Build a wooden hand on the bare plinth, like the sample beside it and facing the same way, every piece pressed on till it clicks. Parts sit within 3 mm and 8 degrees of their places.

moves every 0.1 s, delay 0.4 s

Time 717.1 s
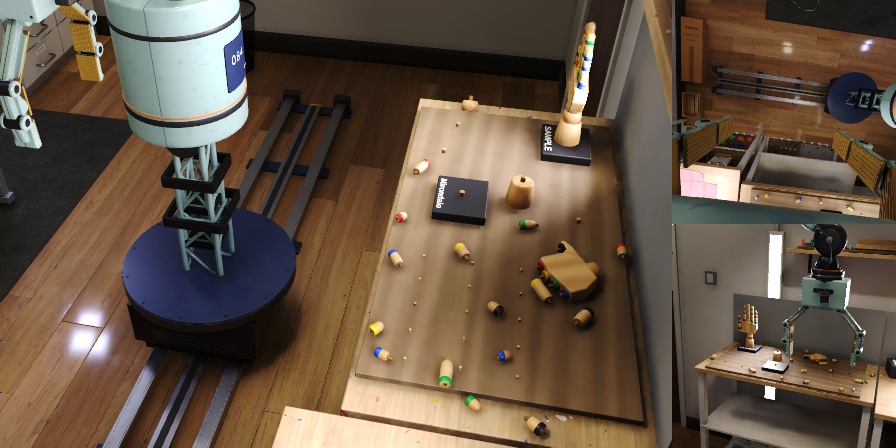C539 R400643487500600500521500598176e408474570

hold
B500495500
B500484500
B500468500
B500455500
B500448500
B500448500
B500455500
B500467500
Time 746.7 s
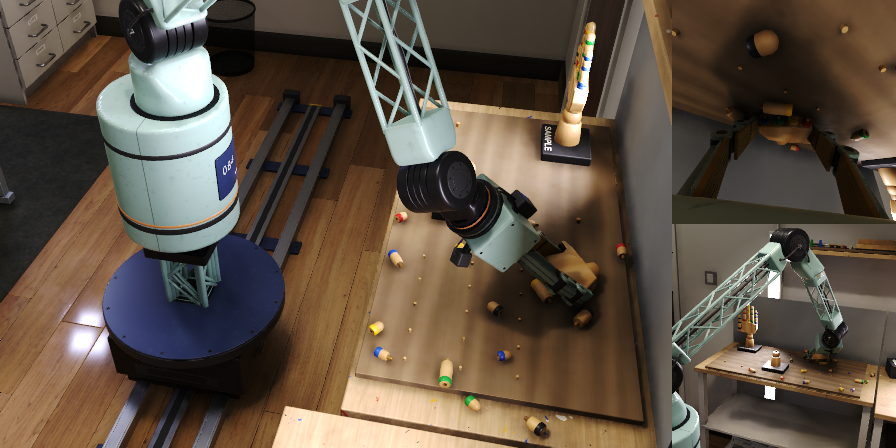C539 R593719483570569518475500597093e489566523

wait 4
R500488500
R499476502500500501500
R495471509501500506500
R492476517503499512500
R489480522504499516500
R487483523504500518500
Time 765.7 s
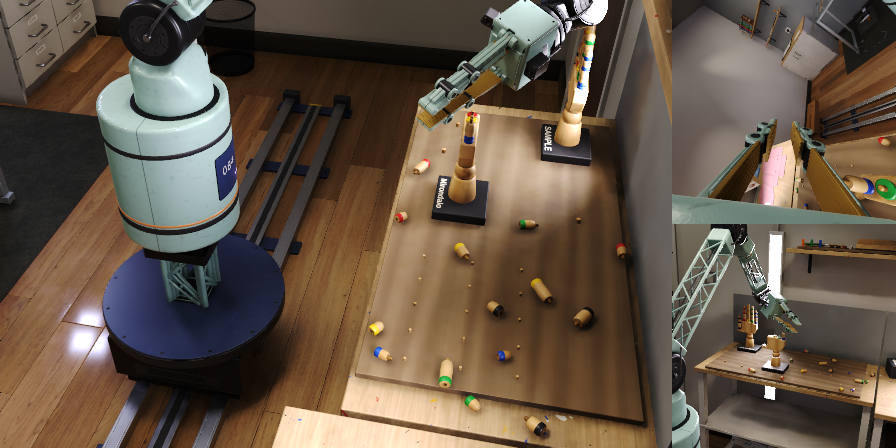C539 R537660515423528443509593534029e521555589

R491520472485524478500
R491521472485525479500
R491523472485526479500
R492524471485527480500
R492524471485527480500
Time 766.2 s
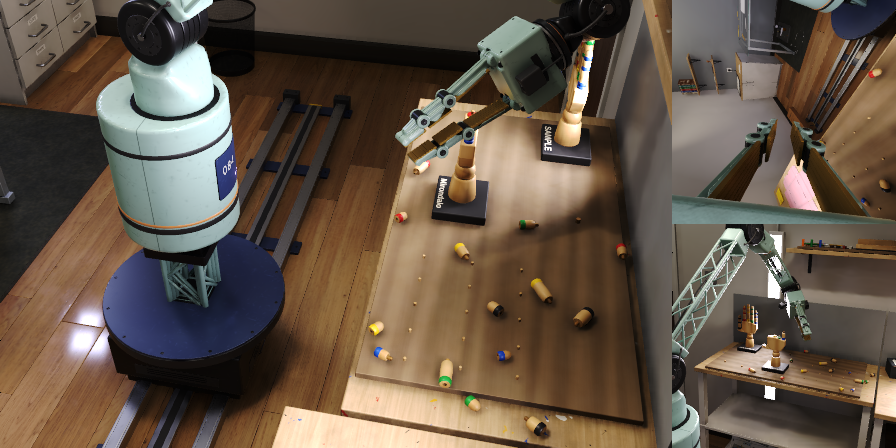C539 R530667500420550468555583494029e513554571

R493524471485528481500
R492523471486528481500
R494523470487529481500
R494522470487530481500
R494522469487530482500
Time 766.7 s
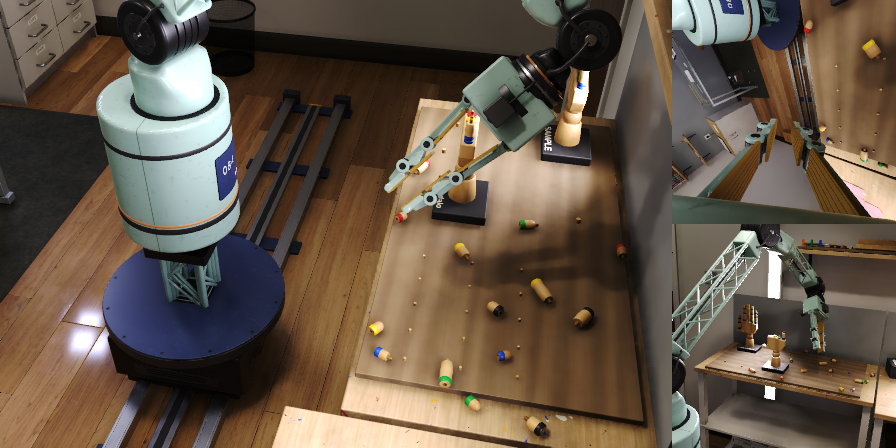C539 R526679485430571489562553442029e505556554

R494522469488530482500
R495522468488530482500
R494522468489531483500
R495522468490532483500
R495522468490532483500
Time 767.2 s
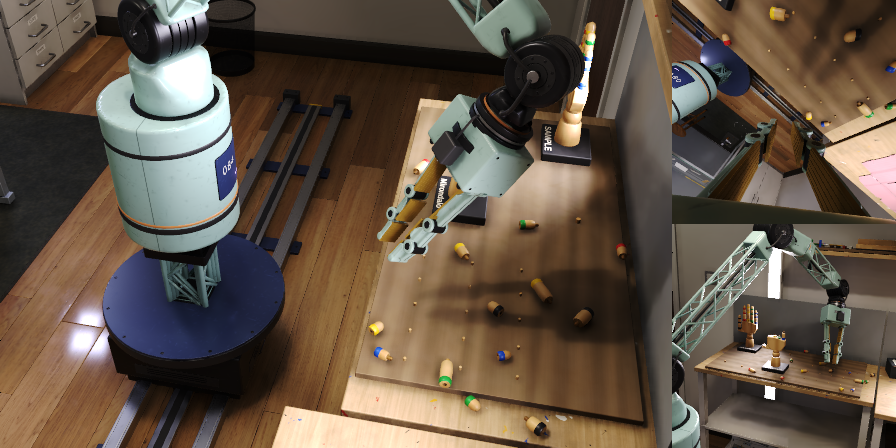C539 R522691469452588503529519406029e493555539

R495520469491531483500
R496518471492529484500
R497516475493526486500
R498512482495519490500
R498507489496512494500
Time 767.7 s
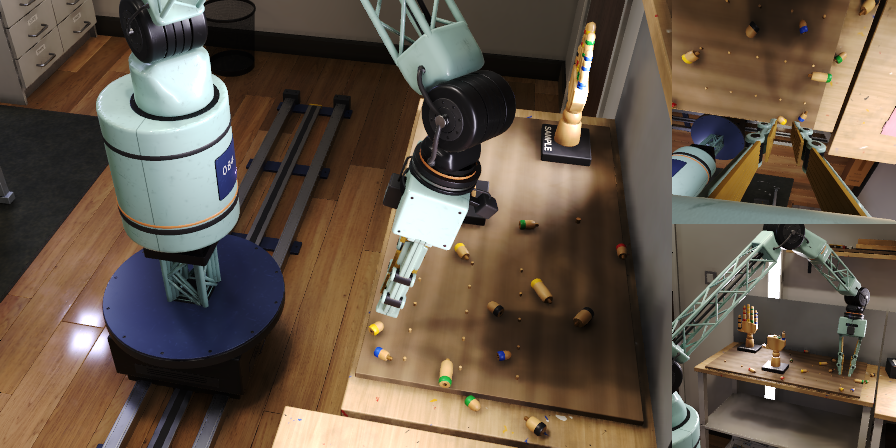C539 R519703452481598506474501404029e479555528

R499503495
hold
hold
hold
R500511501
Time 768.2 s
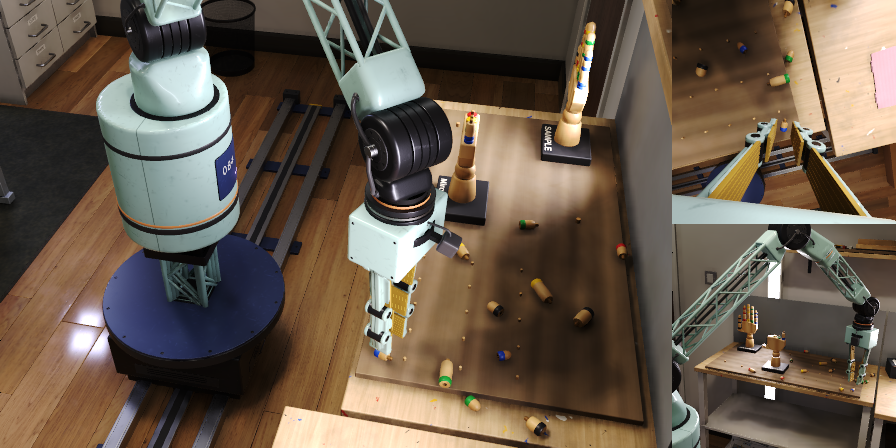C539 R518709442499600501441500420029e469554522

R500522502
R501527501500500499500
R500522501
R500513500
R500505500
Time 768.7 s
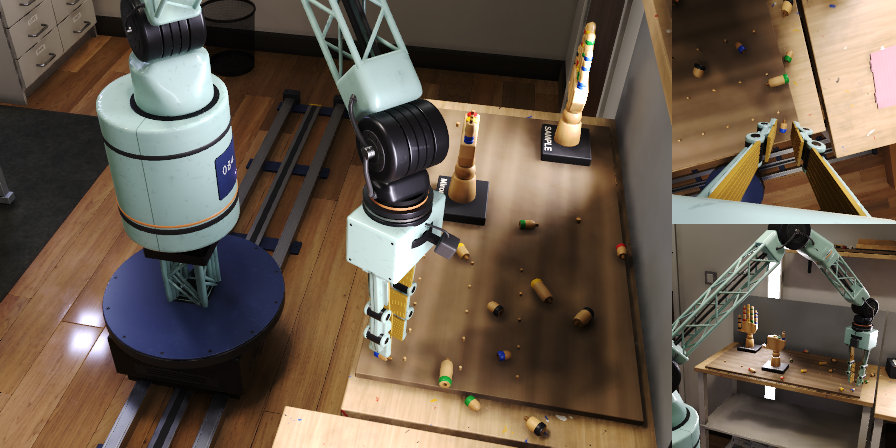C539 R518712442500600500441500419029e469554522

hold
hold
hold
R500500500500500500471
hold
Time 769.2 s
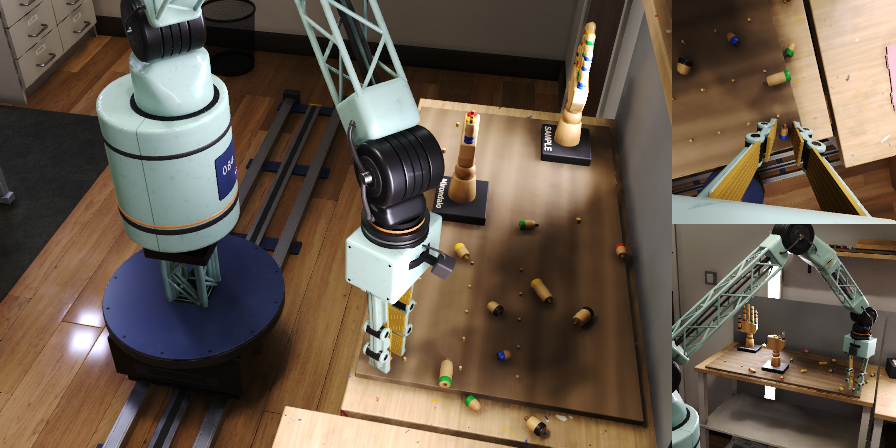C539 R518720442500600500441500419029e471558518

hold
hold
hold
hold
hold
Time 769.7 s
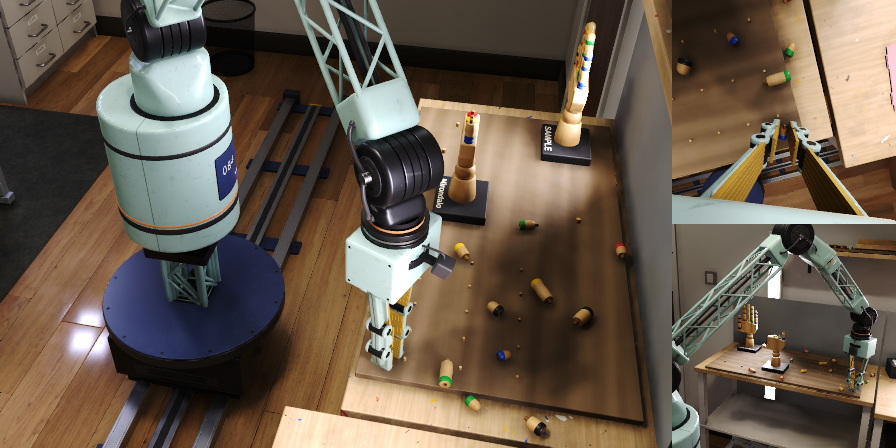C539 R518720442500600500441500419014e471558518

hold
R500487500
R500475501500499501500
R502470507501492503500
R505477513503484506500
R506480521504477510500
R506481526505471513500
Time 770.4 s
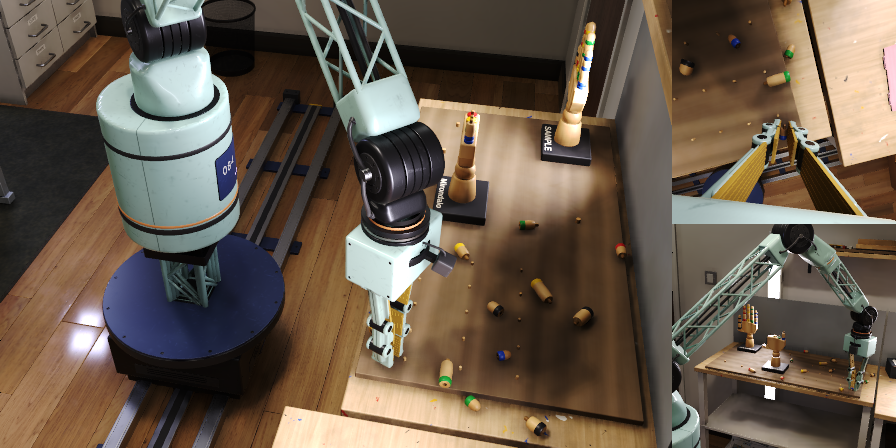C539 R518716442500600500441500419014e470557519

R507483528506468514500
R507483528507467515500
R506484528508468515500
R506483527509468515500
R507483527509468516500
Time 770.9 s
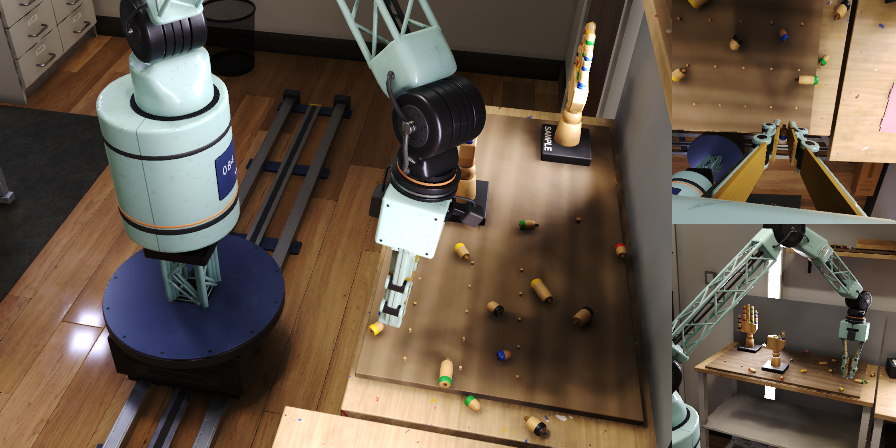C539 R520704451487599502475499403014e474553527

R508482528510468516500
R509482529510469516500
R508482529511469516500
R509483529511470517500
R510483528512470517500
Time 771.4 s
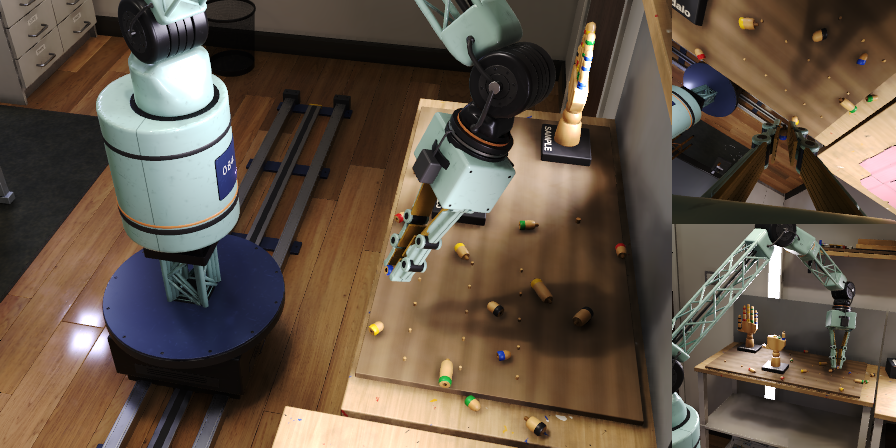C539 R524695465462592500532514406014e486553536

R510483528512471517500
R510482528513471518500
R510481528513471518500
R511481527513472519500
R510481527512473519500
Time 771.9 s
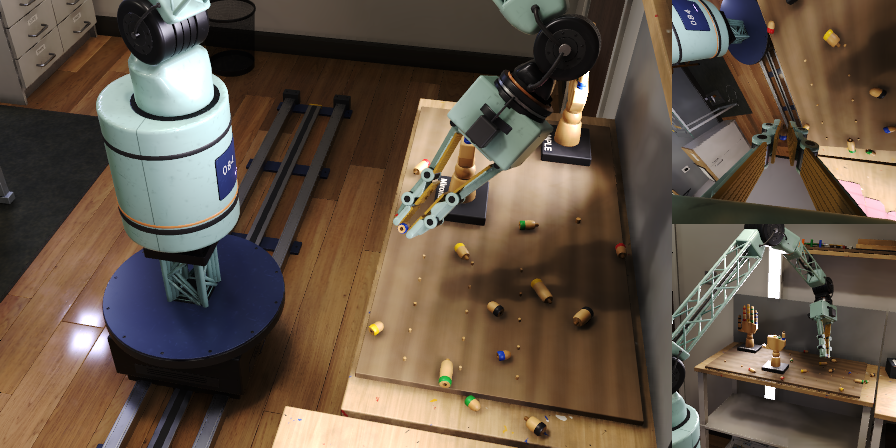C539 R529685480441580489569543441014e499554549

R511482526512473520500
R511482526513473520500
R512483525513474521500
R511484525513475522500
R512485525512476522500
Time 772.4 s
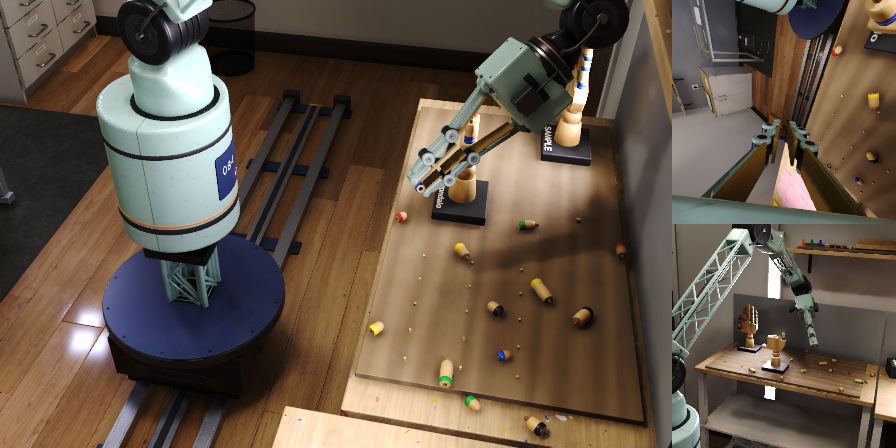C539 R534675494428564471568573493014e509554563

R512487526512477523500
R513488525512477524500
R513490524512477525500
R512491523511478525500
R511494522510479526500
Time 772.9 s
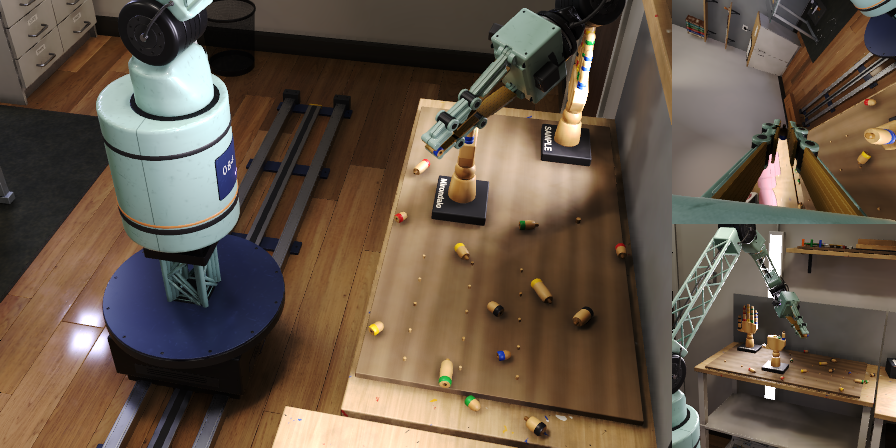C539 R541666509427544447524588540014e517553583

R511495522510480527500
R511496521509480527500
R511497520508481527500
R511499518507481528500
R511501518507481528500
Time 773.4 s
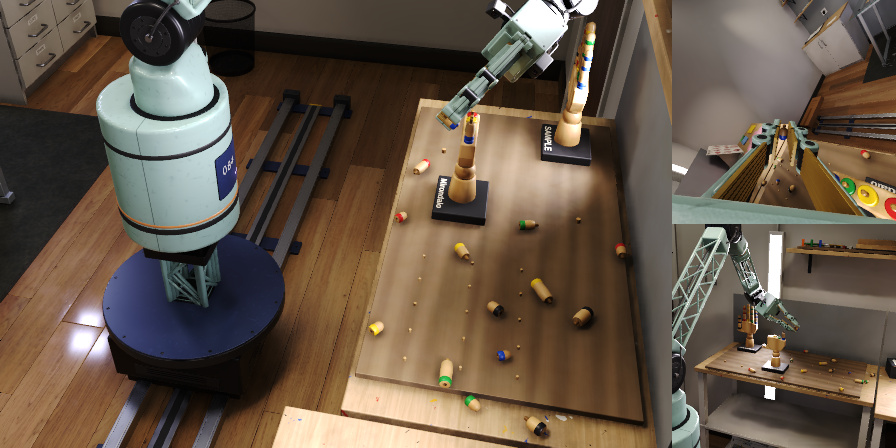C539 R547662520436526428469577555014e521554595

R511502518506482528500
R511504518505482528500
R511506515504483527500
R508508512503486523500
R505512504502491516500
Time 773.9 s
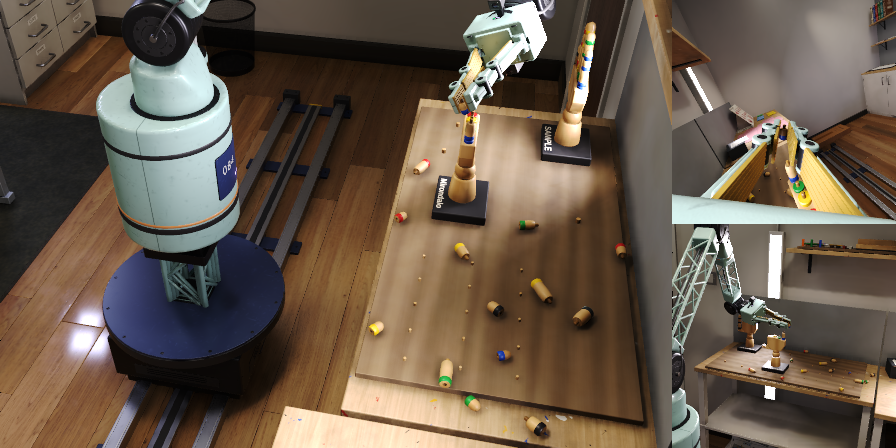C539 R553661530457510410419540544014e524555609

R502513499501495509500
R501509496
hold
hold
hold
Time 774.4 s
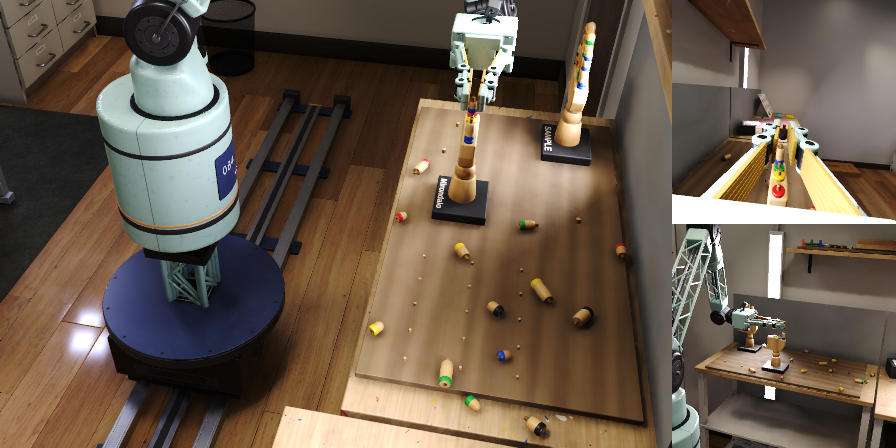C539 R557666535478501402402501522014e527557618

R499501500
R499503501
R500504501
R501505500
R500505499
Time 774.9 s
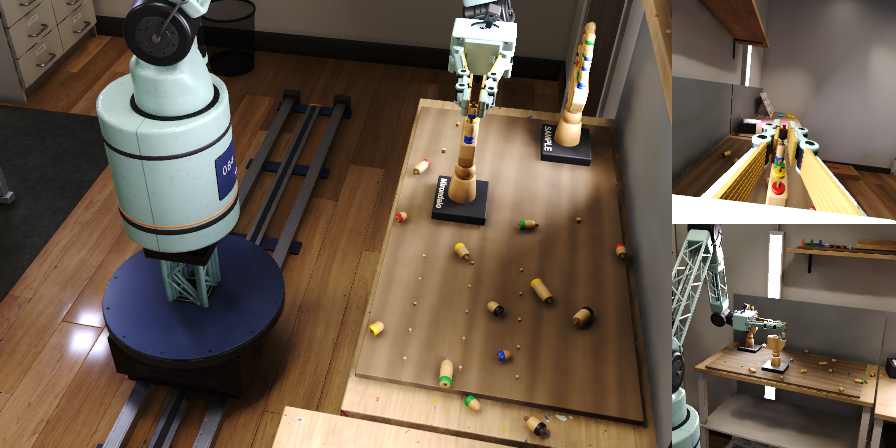C539 R558667535479502402402500521014e527557618

R500507500
R500506501
R500506500
R500506500
hold
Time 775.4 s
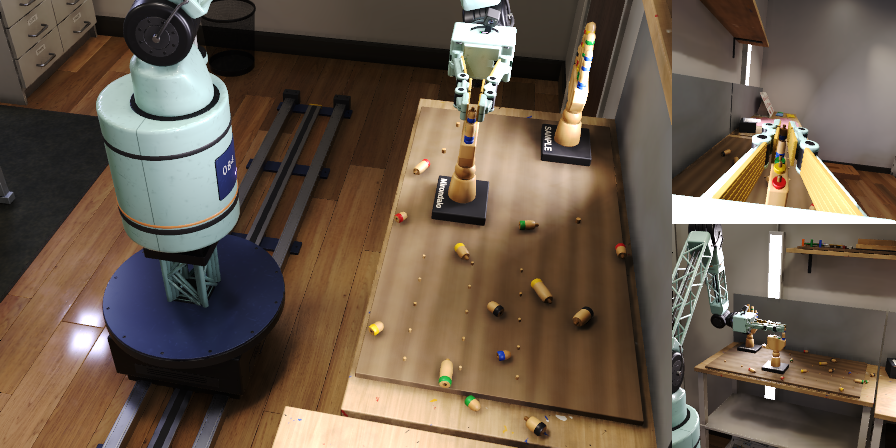C539 R557669535478502402402500522014e529559618

R500503500
R500501500
hold
hold
R500500500500500500500
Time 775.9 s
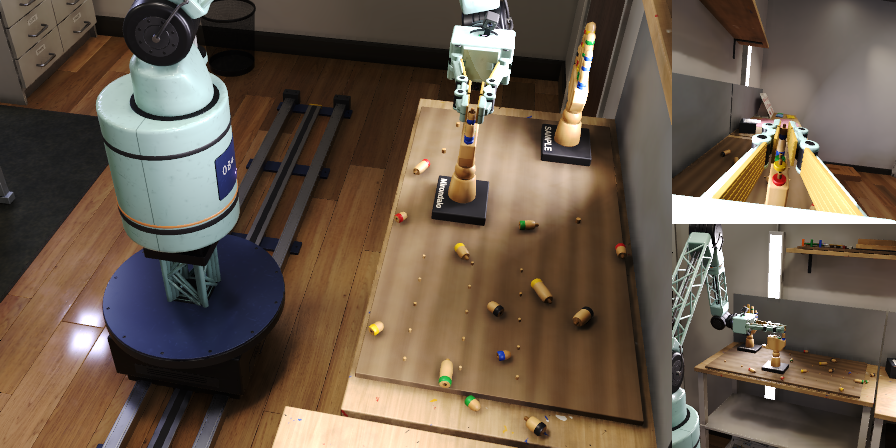C539 R557670535479500402402500521014e530561618

hold
hold
hold
R500500500500500500511
hold
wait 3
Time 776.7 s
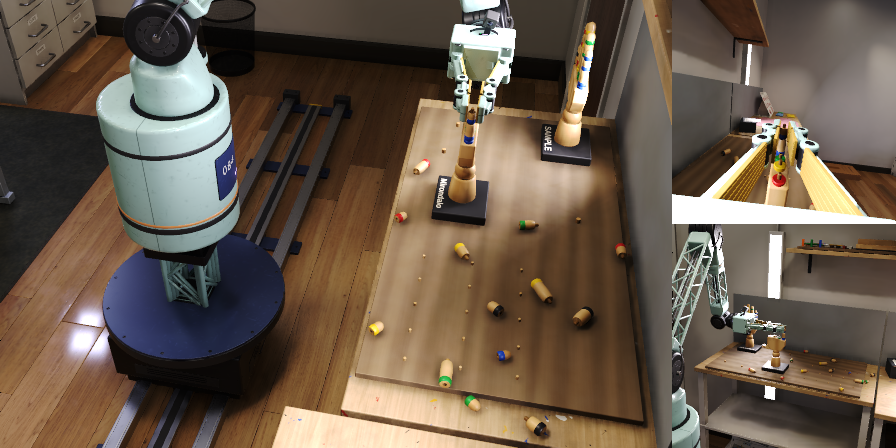C539 R557670535479501402402500521014e529560618

R500491499
R499480499499500500500
R492479501
R486487503
R488495503
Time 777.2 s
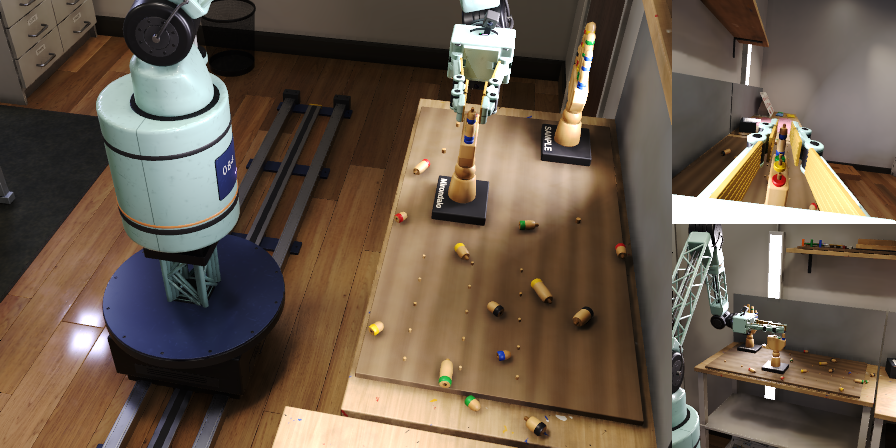C539 R557670535479501402402500521025e529559618

R495501501
R499505500
R500506500
R500506500
R501508500
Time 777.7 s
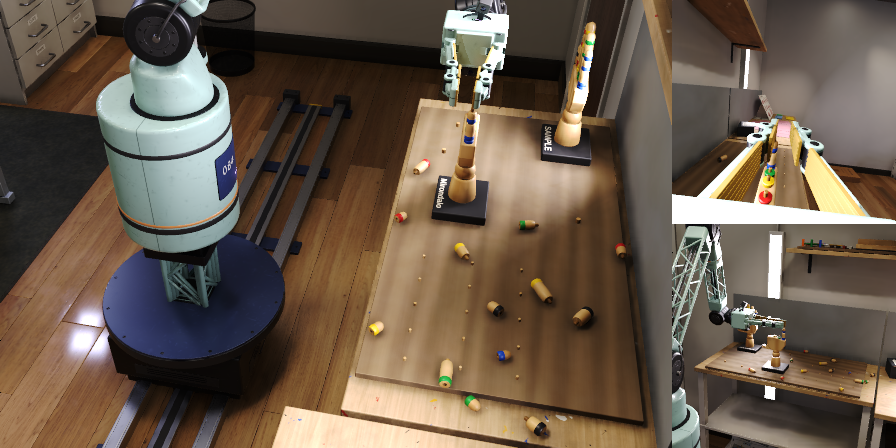C539 R553662535479501402402501521025e523554619

R500508500501500501500
hold
R500503500
R500498500
R500497500
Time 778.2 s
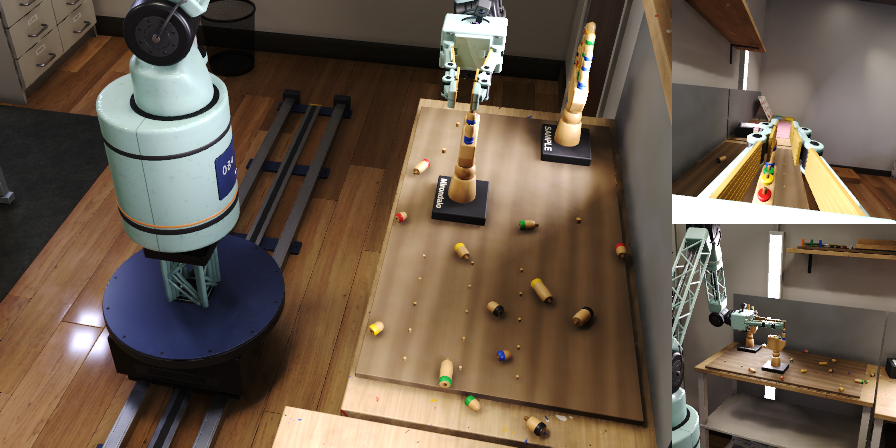C539 R553664535479499402402502521025e526556618

hold
hold
hold
R501495508500501499503
R501491514500502497500
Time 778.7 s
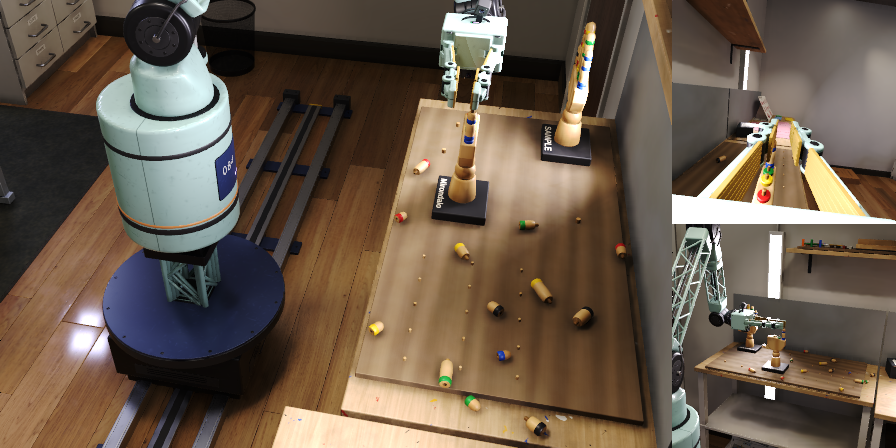C539 R553663535479500402402500521025e525555618

R497491509501507490500
R492495496503512483500
R487497484503518477500
R484497479503521473500
R484500476502522471500
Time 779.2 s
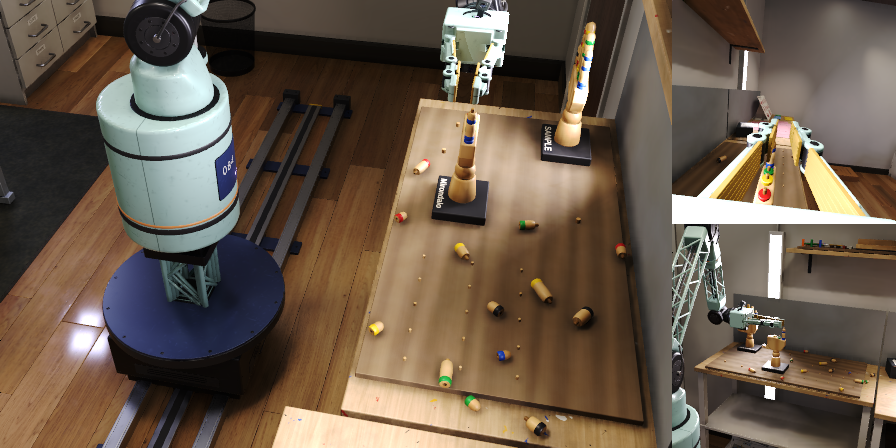C539 R553661538478500403403502523025e523553620

R484500477501522471500
R486502476500523472500
R486502475500523473500
R489504473499523473500
R490504473498524474500
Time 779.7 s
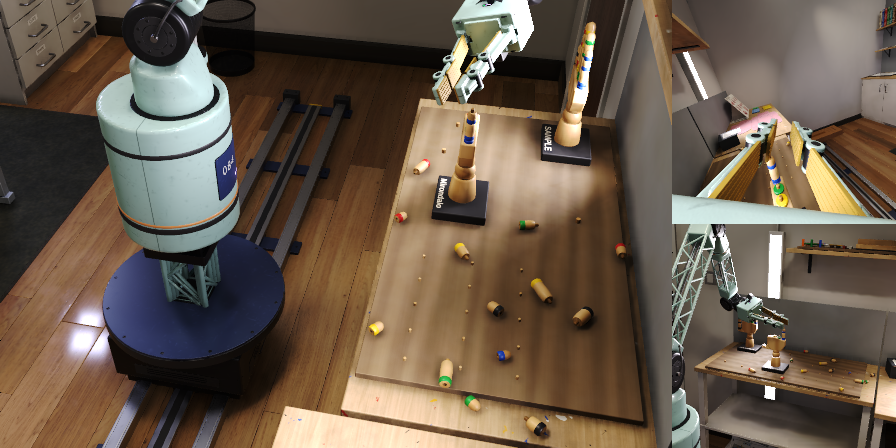C539 R547659531452519414423538551028e517548610

R494507473497525474500
R496511473496525475500
R499514472495526476500
R501516471495527477500
R504518471495528478500
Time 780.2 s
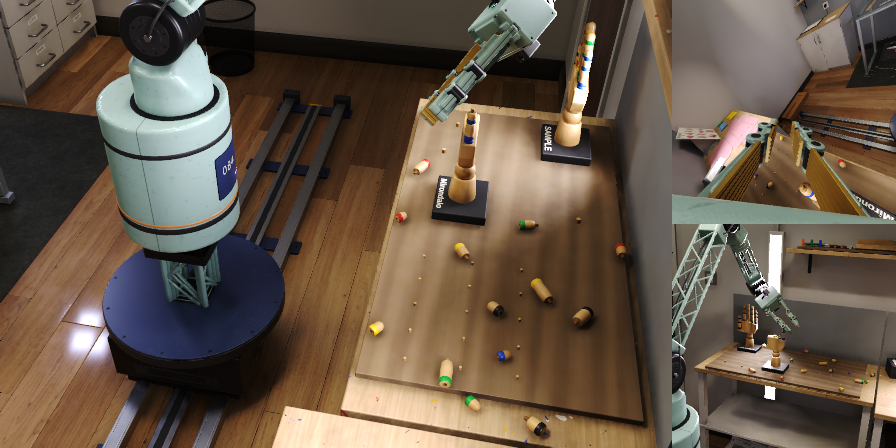C539 R540661518436546439478565572028e509544593

R506520471495528479500
R508522471494528480500
R509522470494529480500
R510523470495529481500
R510523469495530481500
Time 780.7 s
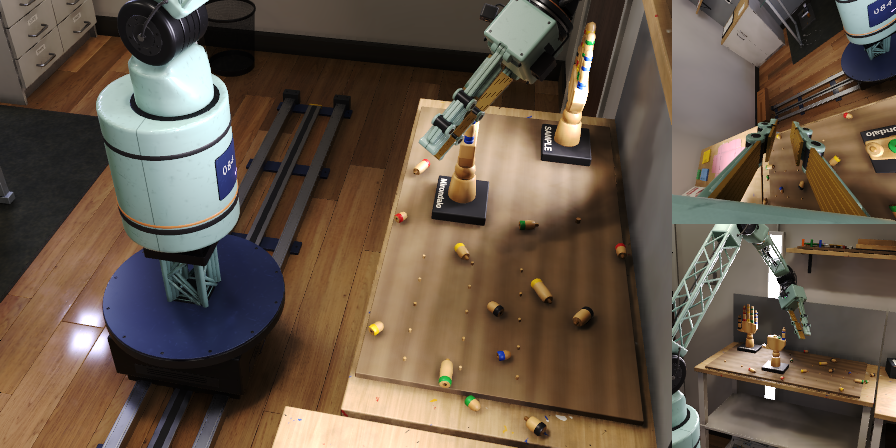C539 R540668504436570466542568560028e504545575

R511524469495531481500
R511523468496531482500
R512523468496531482500
R513523468497531482500
R513522468497532483500
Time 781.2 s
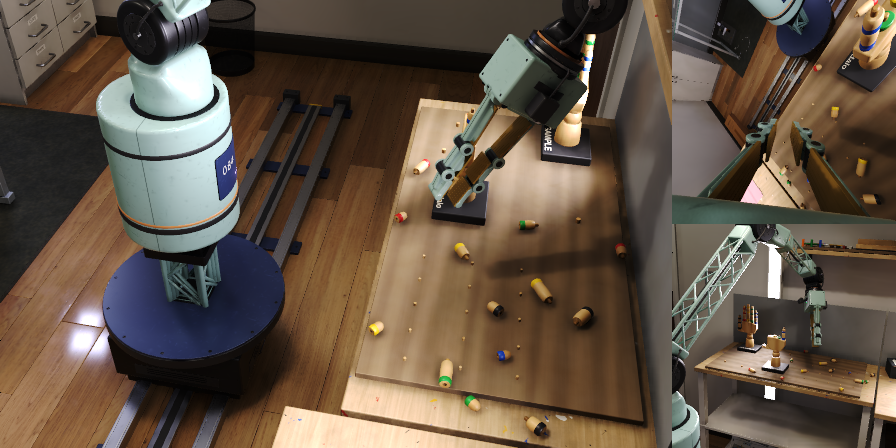C539 R544680488451586490585550517028e501551556

R514522467498532483500
R514523467498532483500
R513522466499533484500
R514521466500533484500
R514521466500533484500
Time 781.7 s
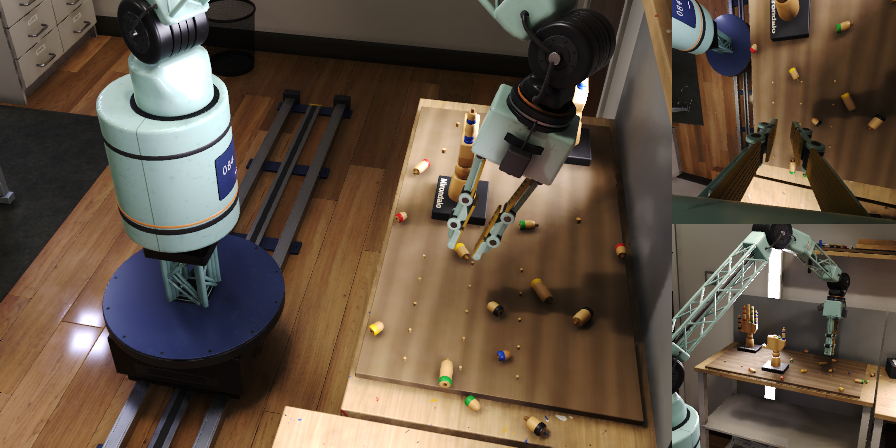C539 R551691471476597506589524461028e494557539

R513519468500531485500
R511517471500528487500
R508513478500521490500
R505510486500514492500
R503505495499507495500
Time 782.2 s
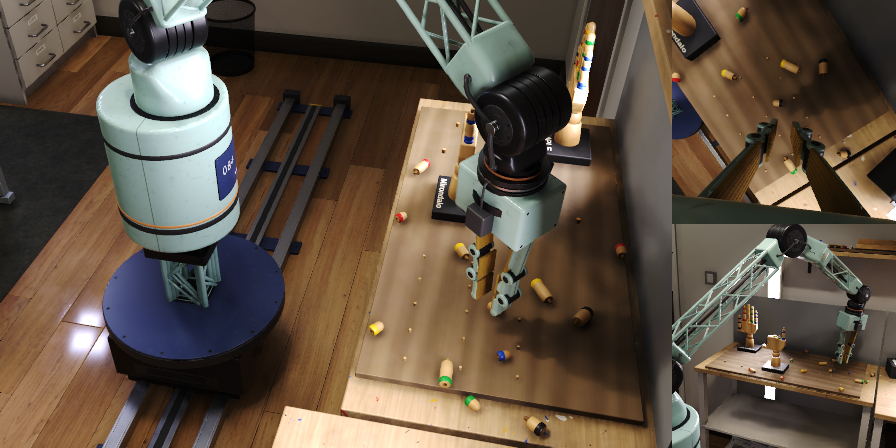C539 R558704451510599510548504413028e485563522

R501502500499502498500
hold
hold
R500501501
hold
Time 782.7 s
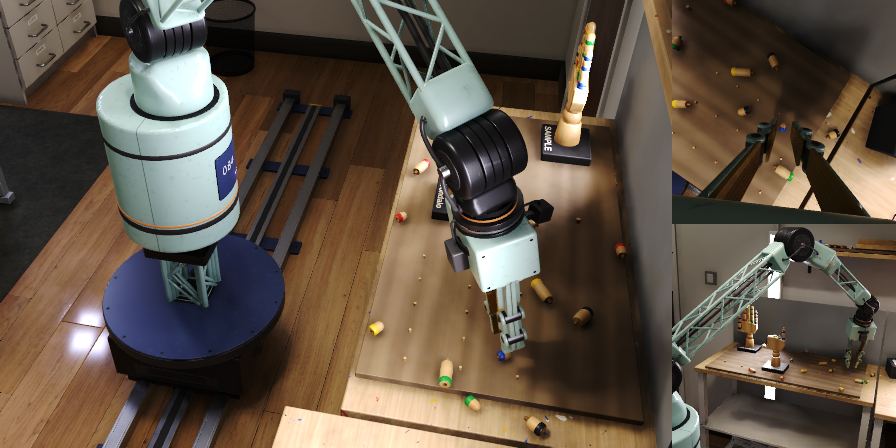C539 R561709442525597507522501402028e482565518

hold
R500501501
hold
hold
hold
R503510501
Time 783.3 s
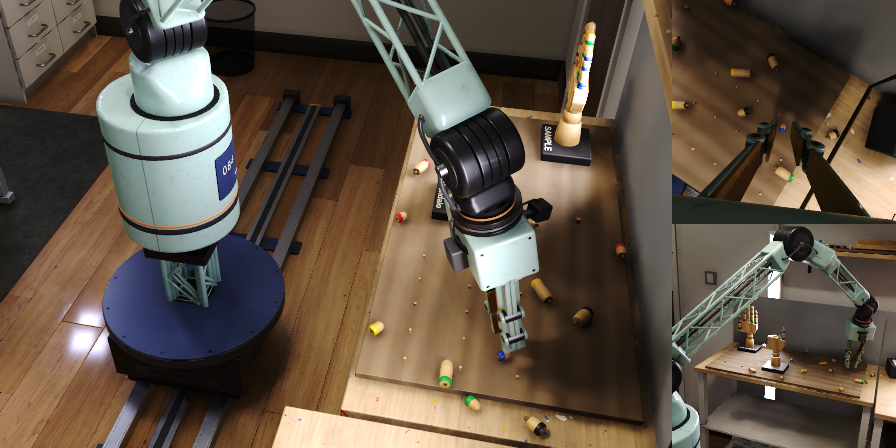C539 R561709442525597506522500402028e482564519

R506521501
R507526501
R506520501
R503511501
hold
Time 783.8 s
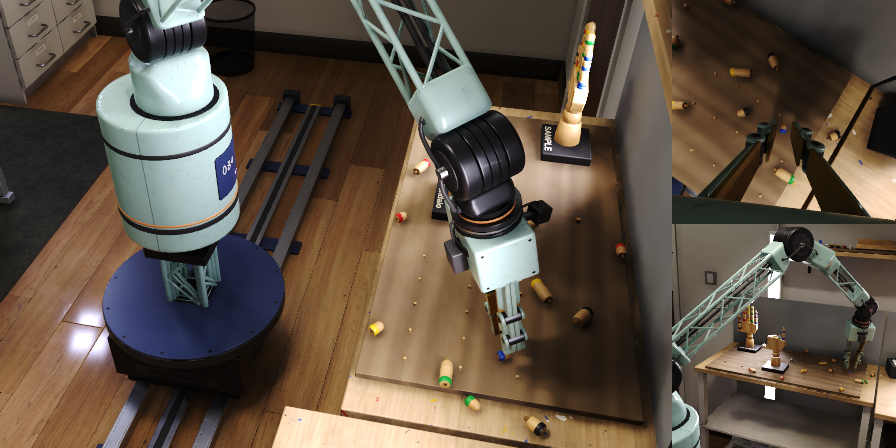C539 R562711443525597506522500402028e482565518

R500499500
hold
hold
hold
hold
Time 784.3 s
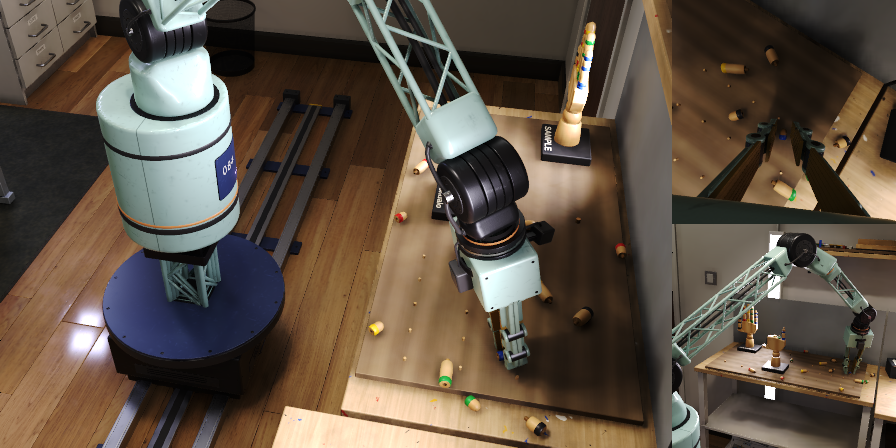C539 R564719443525597506522500402028e485570516

R500499500
hold
hold
hold
R500500500500500500472
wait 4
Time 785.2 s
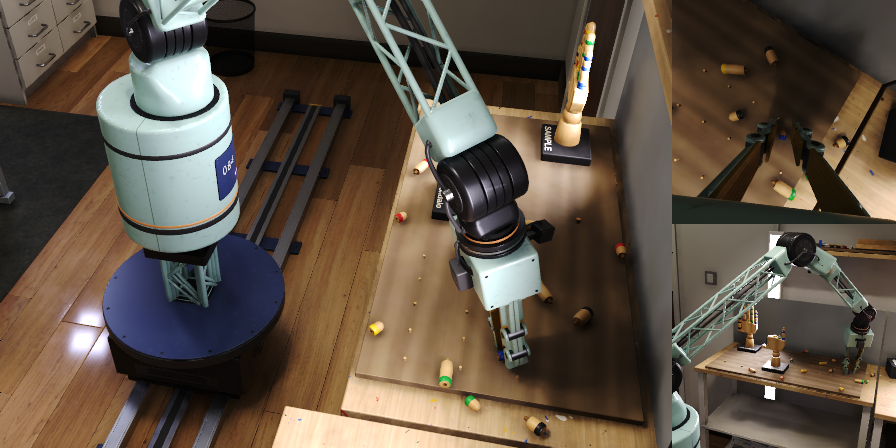C539 R564718443525597506522500402028e485570516

hold
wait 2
R500487500
R500475501500499501500
R498468508499492504500
R497474517498483507500
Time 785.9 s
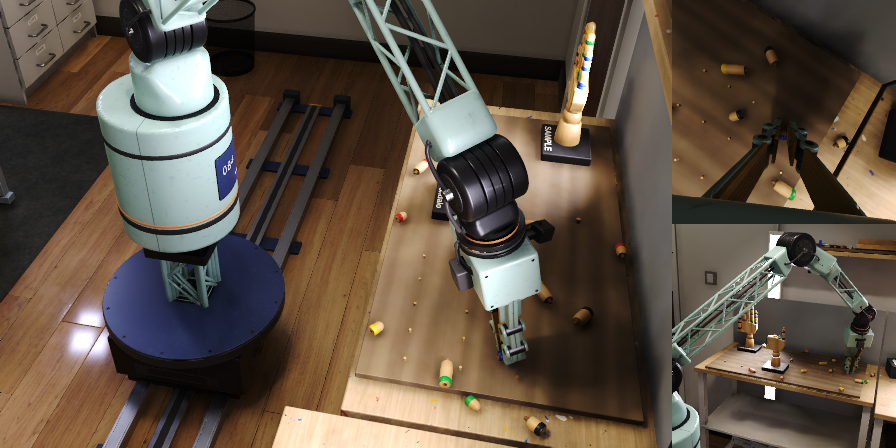C539 R564718443525597506522500402013e485570516

R494477526498474512500
R491479530498469515500
R490481531499467518500
R488479530499467519500
R488479529500467520500
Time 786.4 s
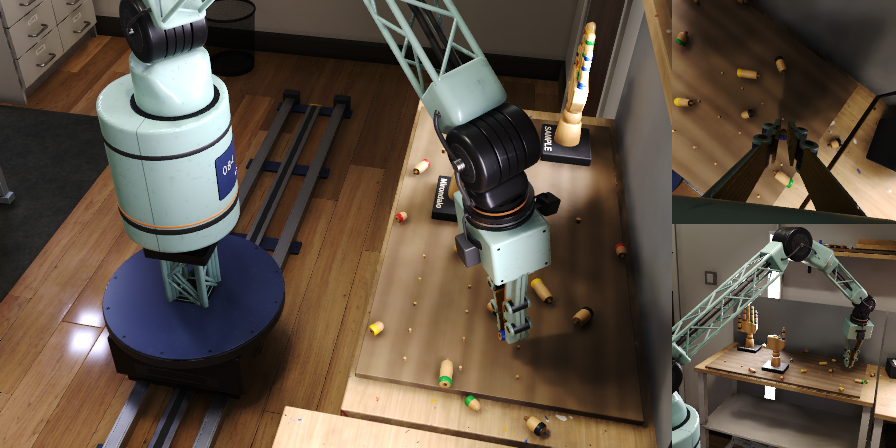C539 R564708446521598507533499406013e484564521

R488479530501467521500
R489479532502467521500
R489477533502468522500
R490477533503469523500
R491477533504469524500
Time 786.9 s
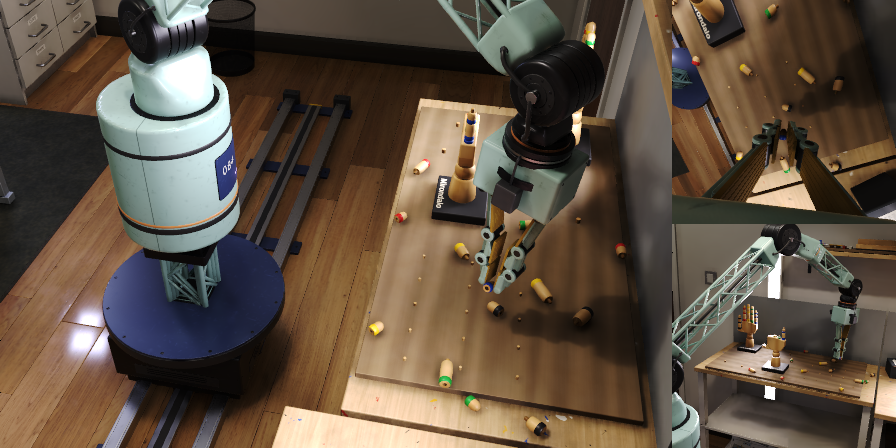C539 R558696462490599506578512439013e493561533

R492477533505470524500
R492476532505470524500
R492476531506471525500
R493475530506472526500
R495475529506473527500
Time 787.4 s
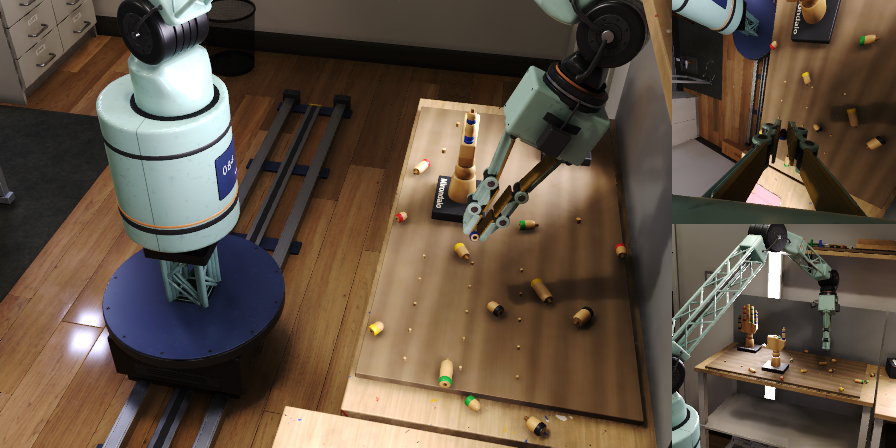C539 R553684478455589494589544490013e505560548

R495475529506473527500
R496477529506474528500
R496477530506475529500
R498480530506476529500
R498481530506477530500
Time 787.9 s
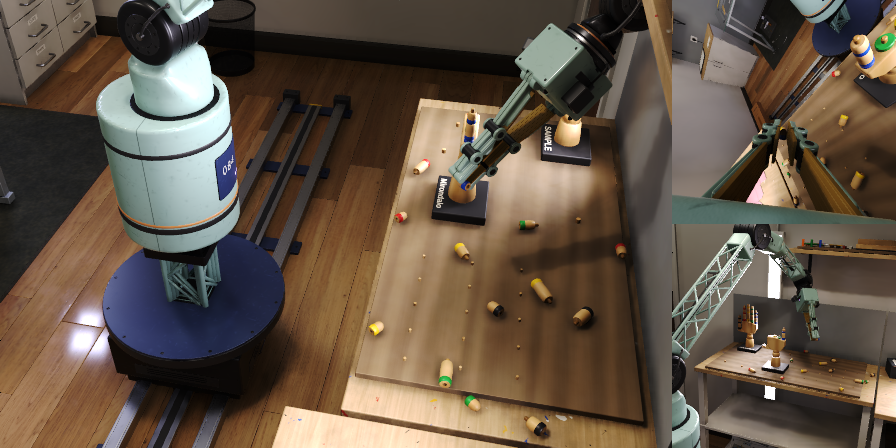C539 R550671494432567472557573537013e515559565

R499484529506478530500
R500486528505479531500
R501489528504480531500
R504493527503481531500
R506496526502482532500
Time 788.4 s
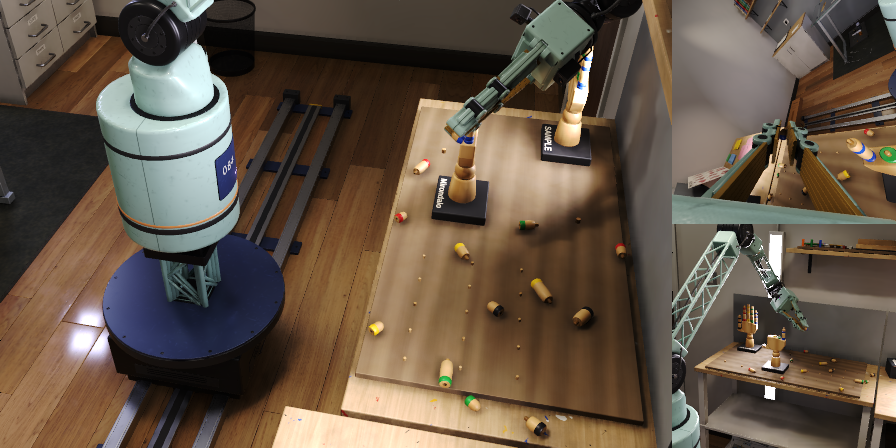C539 R548660509426536444494580559013e522557585

R509499525501483532500
R512502526500483532500
R514506526500484531500
R514509524499485529500
R512511519498487524500
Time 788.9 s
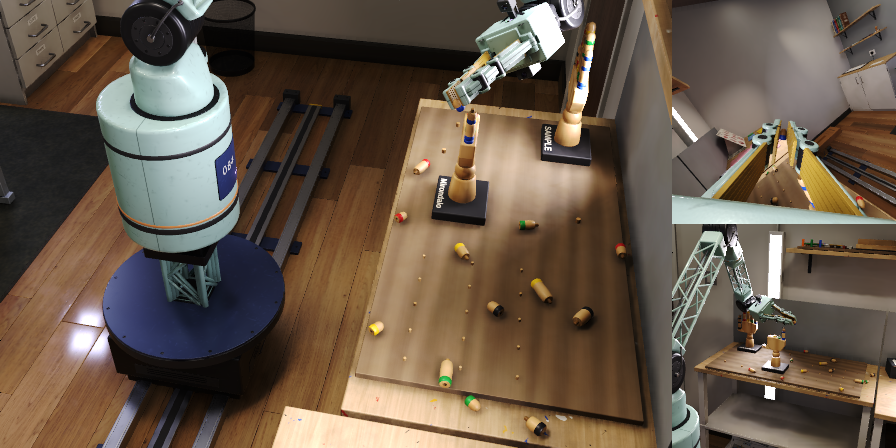C539 R550655523442503419433554550013e527559603

R509514509499491517500
R505514501499496509500
R501509497500499504500
hold
hold
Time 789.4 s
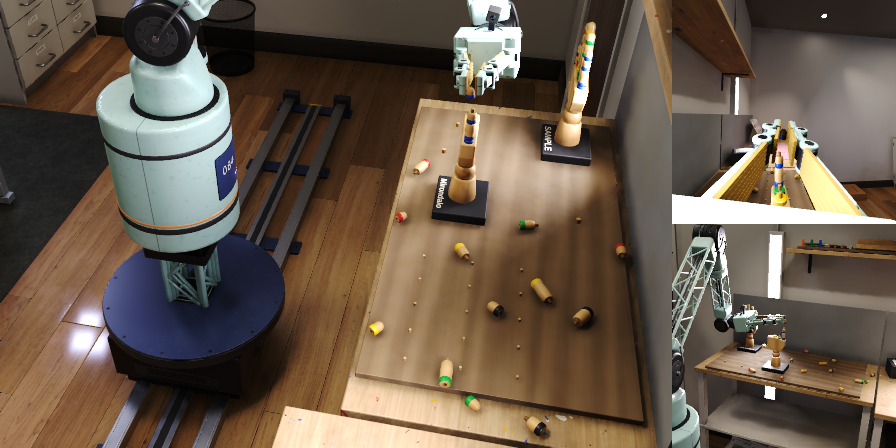C539 R557658536474479406404508525013e535566617

hold
R500502500
R500503500
R500505500
R500505500
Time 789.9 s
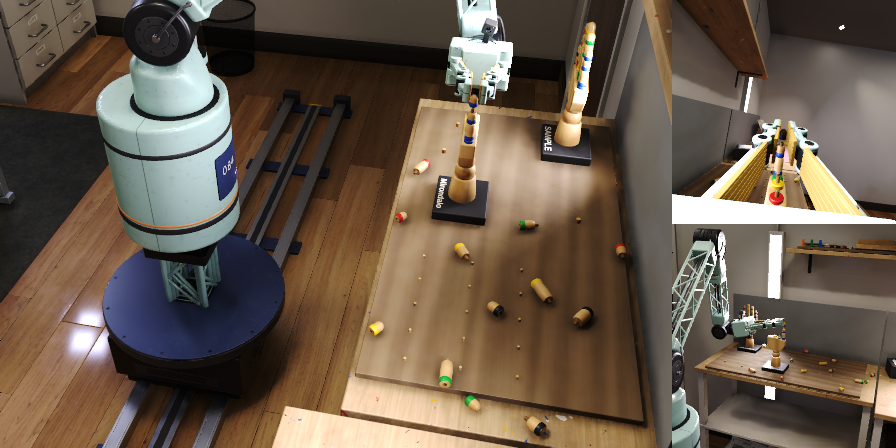C539 R558662536480476405402500521013e538570617

R500506500
R500506500
R501508501
R500508501
R500506501
